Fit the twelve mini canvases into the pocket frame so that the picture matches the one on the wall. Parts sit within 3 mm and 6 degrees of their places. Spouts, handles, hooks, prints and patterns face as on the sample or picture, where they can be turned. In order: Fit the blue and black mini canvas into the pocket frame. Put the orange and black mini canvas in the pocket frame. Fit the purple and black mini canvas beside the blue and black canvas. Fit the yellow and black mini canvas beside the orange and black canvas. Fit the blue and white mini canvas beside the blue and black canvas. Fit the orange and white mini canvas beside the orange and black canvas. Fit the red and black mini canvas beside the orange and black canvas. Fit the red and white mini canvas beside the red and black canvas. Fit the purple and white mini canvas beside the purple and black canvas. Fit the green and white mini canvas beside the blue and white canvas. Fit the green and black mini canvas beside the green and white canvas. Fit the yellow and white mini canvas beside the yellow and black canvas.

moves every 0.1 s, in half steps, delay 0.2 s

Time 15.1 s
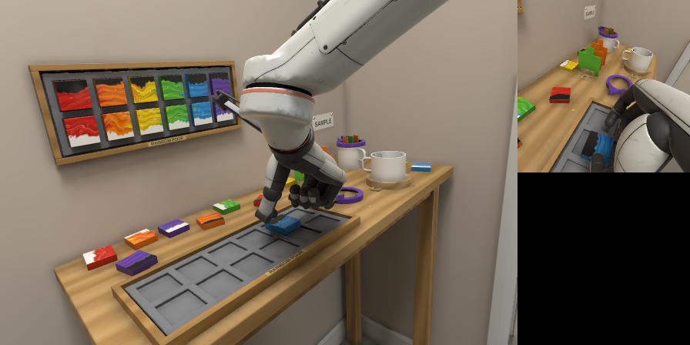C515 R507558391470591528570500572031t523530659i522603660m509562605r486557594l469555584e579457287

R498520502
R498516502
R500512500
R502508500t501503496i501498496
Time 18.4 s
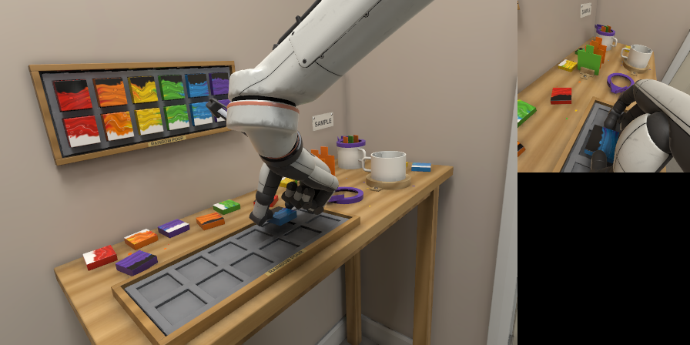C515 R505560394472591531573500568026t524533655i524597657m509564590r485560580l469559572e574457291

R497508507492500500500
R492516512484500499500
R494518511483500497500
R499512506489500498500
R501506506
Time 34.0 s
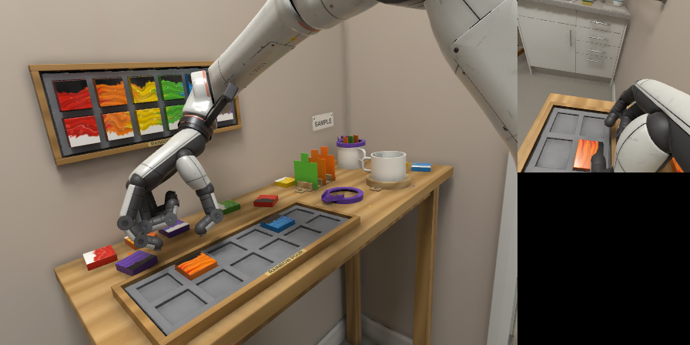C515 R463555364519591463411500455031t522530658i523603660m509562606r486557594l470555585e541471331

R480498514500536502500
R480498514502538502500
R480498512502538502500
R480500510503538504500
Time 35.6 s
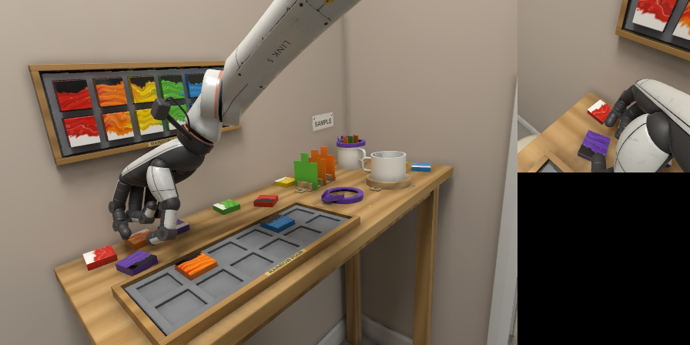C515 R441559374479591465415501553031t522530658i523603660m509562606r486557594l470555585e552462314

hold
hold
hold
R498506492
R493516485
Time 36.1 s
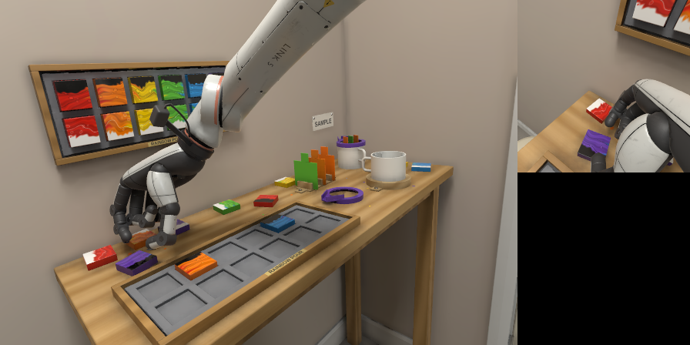C515 R441560374478591466416500554031t522530658i523603660m509562606r486557594l470555585e552462314

R493522485
R496522491
R499518494
R500512498t501503497i501497497
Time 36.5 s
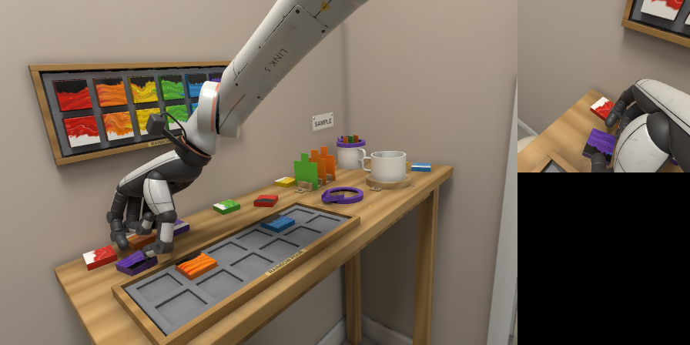C515 R440563372478591466416500554031t522530658i523603660m509562606r486557594l470555585e551462314

R502506500t501506497i501495497
R502502500
Ri500497499
Rt499496502
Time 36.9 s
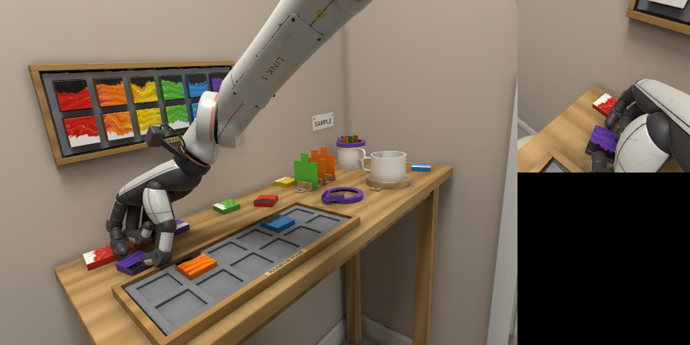C515 R439566372478591466416500554027t523533656i523600657m509562606r486557594l470555585e550462315

Rt500498502i501497499m500500499r500500499l500500499
Rt500501500i501495498m500500496r500500496l500501497
Rt500505498i501494498m500499495l501501496
Rm500500495r500500496l501501496
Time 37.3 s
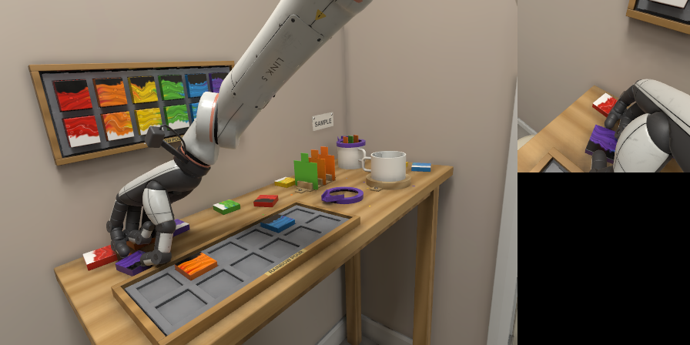C515 R439566372478591466416500554025t523533656i524597656m509562606r486557594l470555585e549462315

Rm500500495r500500496l501501496
Rm500500496r500500496
Rm500500496r500501496l501501497
Rm500500496r500501496l500501497
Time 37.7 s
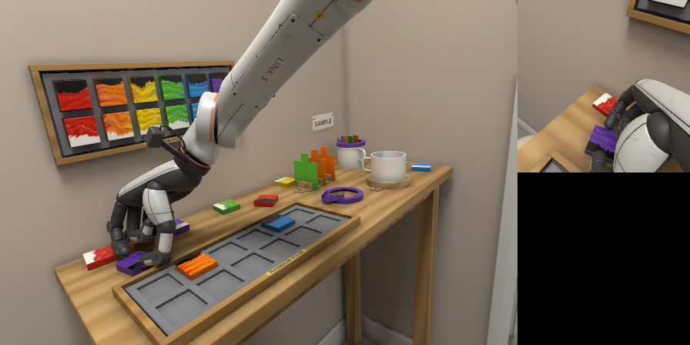C515 R439566372478591466416500554025t523533656i524597656m509562599r486557588l470557579e549462315

Rm500500496r500501496l500501497
Rm500500496r499501496l500501497
R502496500m500501496l500501497
R502488500r499502498
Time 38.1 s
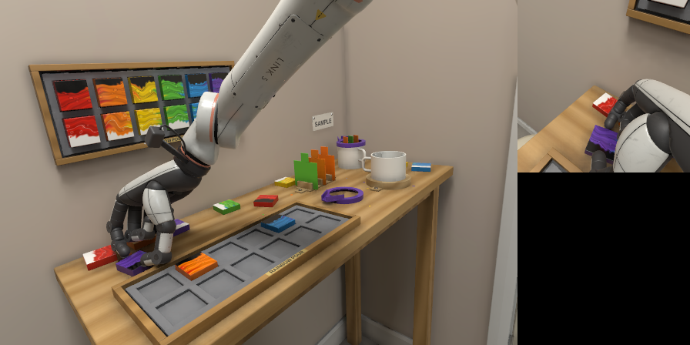C515 R439566372478591466416500554025t523533656i524597656m509562594r486558583l470558575e549462315

R504472499500502500500m500502498r500502498
R508452500500506500500
R515442503500512500500
R522442506500522500500
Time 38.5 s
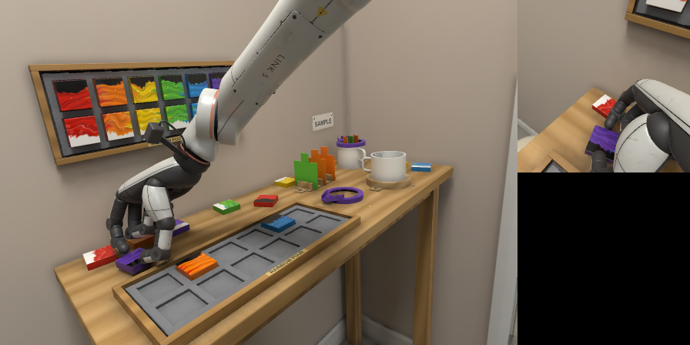C515 R439564372478591466416500555026t523533656i524597656m509563590r486560580l469559573e550462314

R528456507500532500500
R532474508502536500500
R534490510502538500500
R534498510500538498500
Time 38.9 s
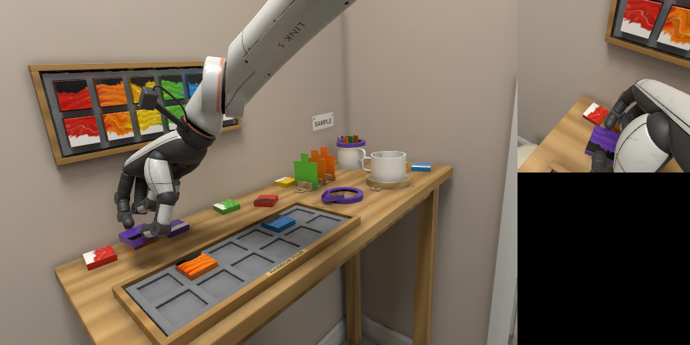C515 R443553373472591470426500568026t523533656i524597656m509564589r486560580l469559572e558459307

R532500508500536498500
R530500508502532498500
R528500509502530498500
R526500509502532498500
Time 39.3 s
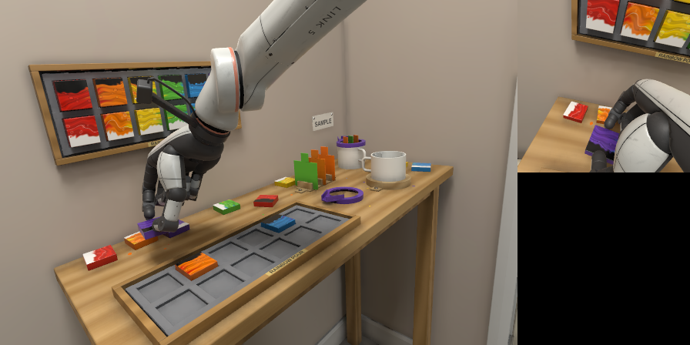C515 R450552376465591478448501586026t523533656i524597656m509564589r486560580l469559572e565457299

R526500507500532498500
R528498507500532500500
R528500509502532498500
R529500511502536498500
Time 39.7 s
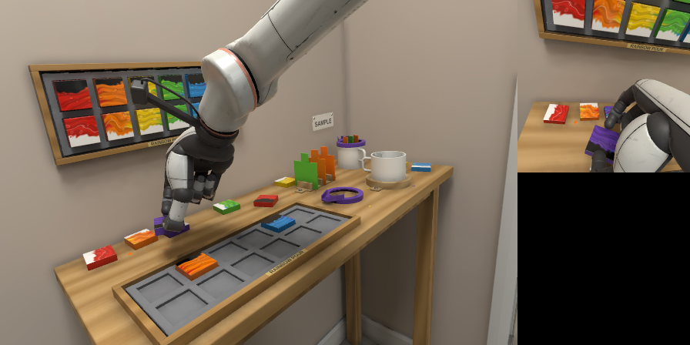C515 R455552378461591487470501595026t523533656i524597656m509564589r486560580l469559572e569457295

R531500510500538498500
R533500510500538498500
R530500508502538498500
R530500508502538498500
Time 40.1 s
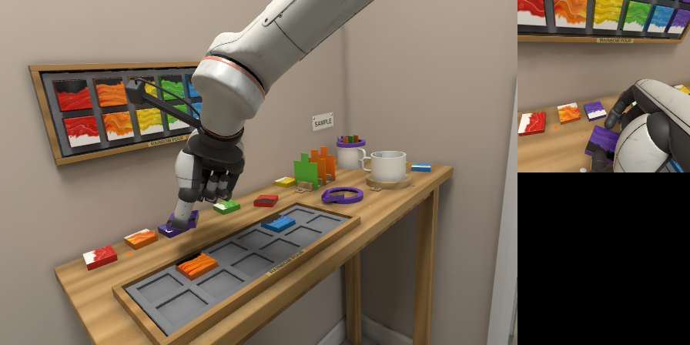C515 R461552381459591498496501600026t523533656i524597656m509564589r486560580l469559572e571457293

R528500509500538498500
R529502511500538498500
R531502510500538498500
R531502510500538498500
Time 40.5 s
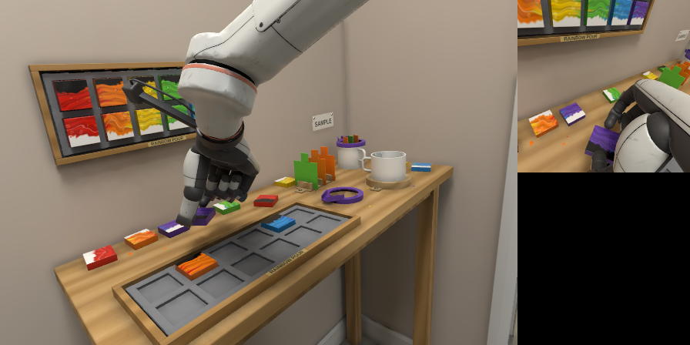C515 R467551383460591509524501597026t523533656i524597656m509564589r486560580l469559572e571457293

R528500509500538498500
R528502509500538498500
R529502511500538498500
R529502511500538498500
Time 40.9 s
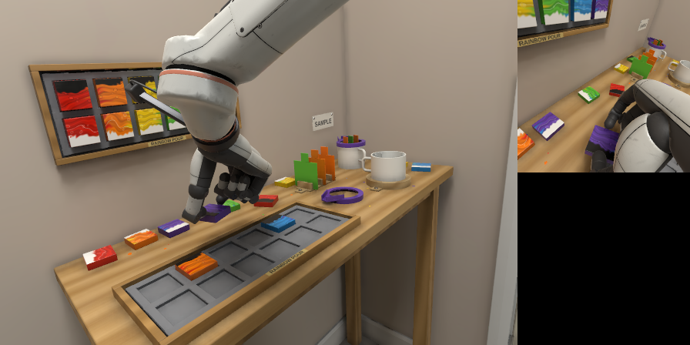C515 R474552386465591520551501586026t523533656i524597656m509564589r486560580l469559572e568457295

R528502509500538498500
R529502511500540498500
R529500511500540498500
R529502511498538498500
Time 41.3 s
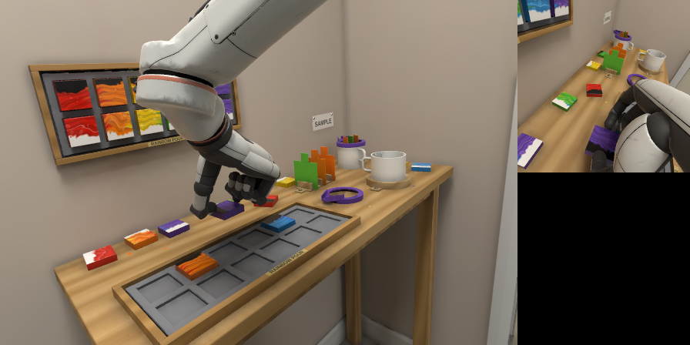C515 R480552389472591529573500569026t523533656i524597656m509564589r486560580l469559572e562457298

R529502511498538500500
R527502511500538498500
R527502511500538498500
R527502513500538498500
